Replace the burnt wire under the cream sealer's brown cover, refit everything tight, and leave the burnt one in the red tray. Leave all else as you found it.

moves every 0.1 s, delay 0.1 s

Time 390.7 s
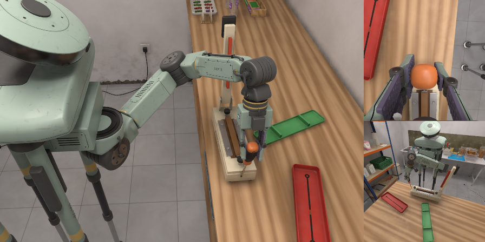C543 R548674403502598478400500492032e495654480

R499497516513500501500e499484494
R499498514510500501500e499489496
R499499510508500501500e498490497
R499500509507500501500
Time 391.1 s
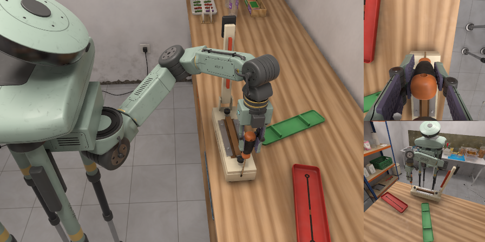C543 R548673409500600494400500492032e494647478

R499500507506500500500
R499500504
R500499502501500500490
hold
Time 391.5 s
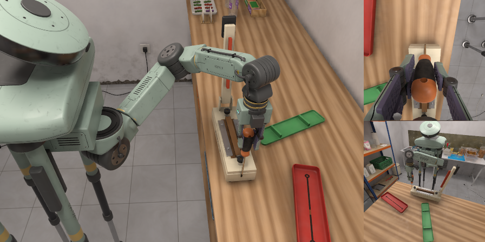C543 R547673412500600500400500492031e494645477

R500500500
hold
R500498500
R500487499
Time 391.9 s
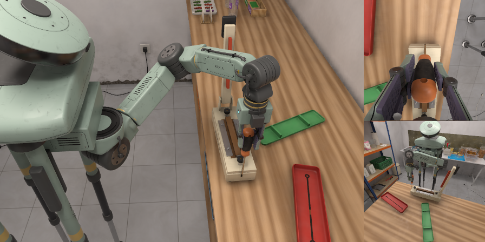C543 R547673412500600500400500492031e494645477

R500473498500499500500
R500461498500494500500e498477488
R499456499500486500500e493471486
R497470504500470500500e486474493
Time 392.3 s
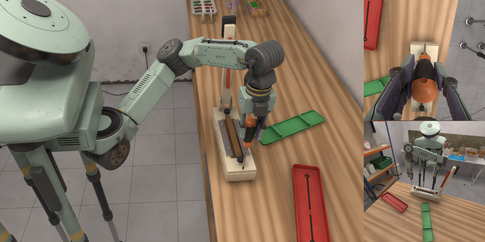C543 R547660411500600500401500485031e494639474

R495490509500455500500e479478501
R495500512500447500500e480487506
R495501512500446500500e484494506
R495500512500446500500e490499506
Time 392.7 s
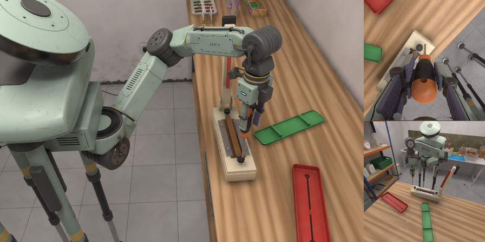C543 R545655415500600500432500427031e487630473

R495499512500447500500e493503507
R495500511500446500500e491500506
R495500511500447501500e491500506
R495500511500447501500e490498505
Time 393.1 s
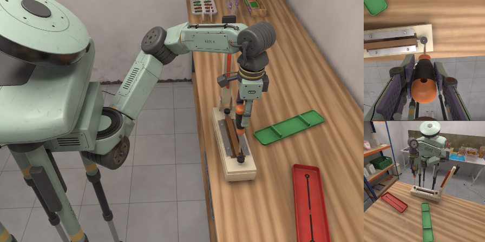C543 R543655420500600500506500400031e482630476

R495500512500446500500e489499506
R495500511500446500500e492503507
R495499511500447500500e490500505
R495500511500447500500e489499505
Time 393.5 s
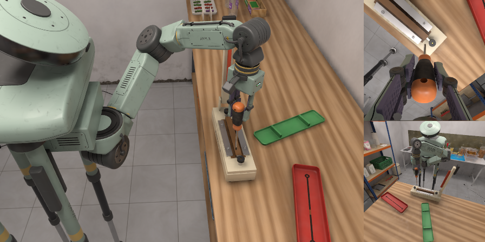C543 R541655426500600500583500444031e477629479

R494500511500447500500e492502506
R495501511500448500500e491501505
R496503510500452501500e492502505
R497512507500467501500e494505506
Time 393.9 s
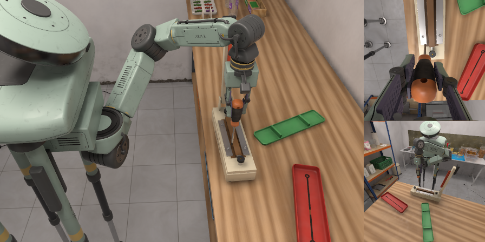C543 R539656430500600500599500510031e474630481

R498521503500486500500
R499518501
R500510500500499500500
R500505500
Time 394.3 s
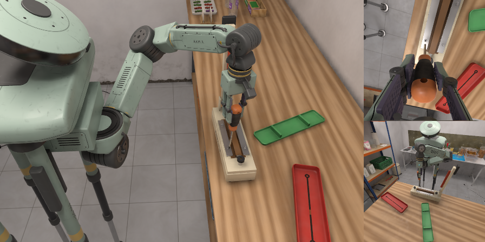C543 R538663431500600500595500531031e471632484

R500504500
R500503500
hold
hold
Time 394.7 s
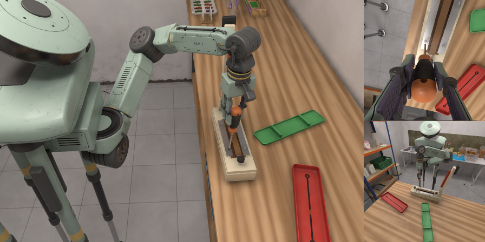C543 R538665431500600500595500531031e471633484

hold
R500501500
R500503500
hold
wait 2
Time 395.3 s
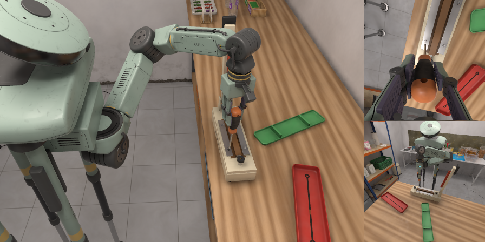C543 R538665431500600500595500531031e471634485

R500501500
R500502500
R500502500
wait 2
R500494500
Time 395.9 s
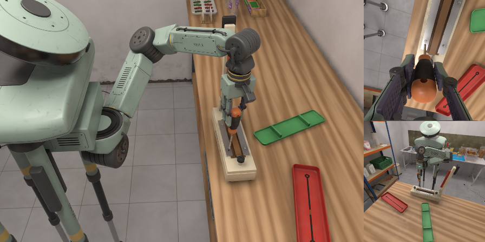C543 R538666431500600500595500531031e471634485

R499487502
R496488507
R493495511
R495499508
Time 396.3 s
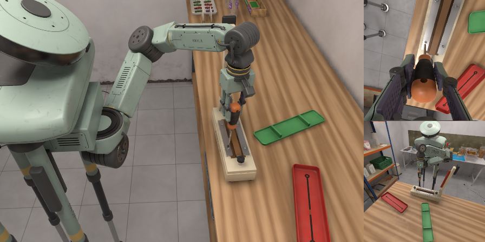C543 R537662433500600500595500531031e471633484

hold
hold
hold
hold
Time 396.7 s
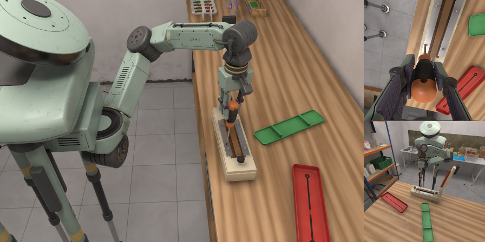C543 R536662435500600500595500531031e469633485

R500490499500503500500
R501481496500509500500
R503483488500523500500
R506491481500538500500e525507493
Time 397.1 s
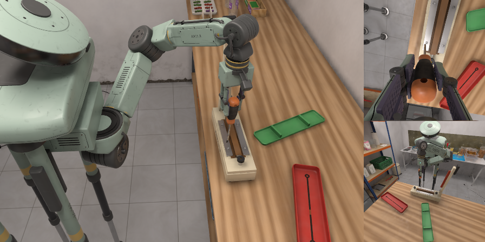C543 R536657433500600500598500521031e470632484

R507495478500546500500e529510492
R507496477500548500500e526506490
R507496476500550499500e521501488
R506497476500549499500e517498488
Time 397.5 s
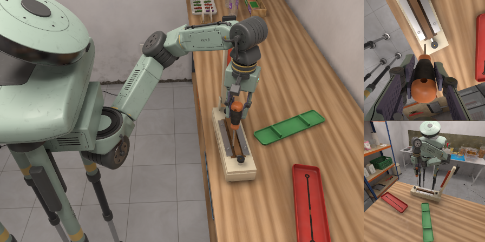C543 R540654422500600500583500444031e484635479

R506499476500549500500e517499487
R507500477500549500500e517499487
R507500477500549500500e517500487
R507499476499549500500e517500486
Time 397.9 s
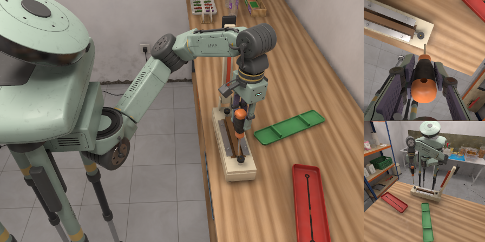C543 R542654413500600500533500405031e490635475

R507500476499549500500e516500485
R507501477500550500500e516501485
R507503477500550499500e517503485
R506507477500549499500e518506486
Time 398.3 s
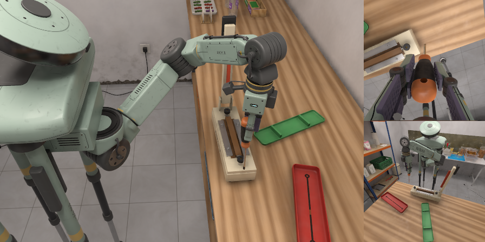C543 R545654403500600500459500409031e497635468

R506511477500549500500e519510487
R507515477501549500500e519511486
R507524478505547502500e518508482
R505530481510541503500e515502480
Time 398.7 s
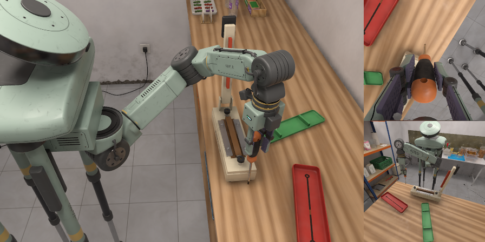C543 R548660393500600502408501461031e505639461

R503533489516526504500e510492478
R501532496519511503500e505485477
R500529501516503501500e504489482
R500524501511500500504e505498489
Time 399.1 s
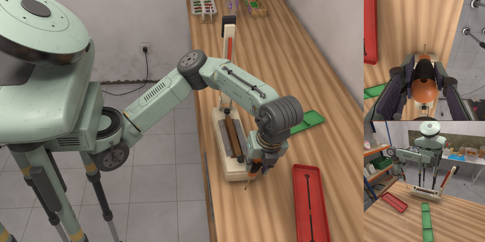C543 R549676388498596529400500493031e511636450

R500521501506499500500e505504495
R500518499e504506499
R500512494499500500500
R501507489497500500500
